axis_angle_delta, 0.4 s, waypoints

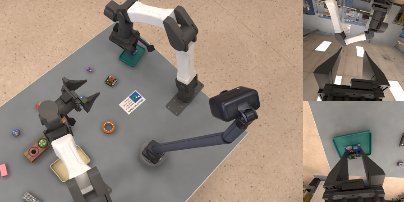R 361 -295 42, 1 -1 -100, -18 98 -1, 41. L 289 35 255, -8 -100 4, 100 -8 2, 62. Camera -115 433 1422, 17 -39 -90, -77 -63 13

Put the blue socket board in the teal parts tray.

right position: -0.1 0.2 -2.2; gripper: 3.1
left position: 0.0 0.0 0.0; rotation: -0.47 -0.88 0.02 0.3
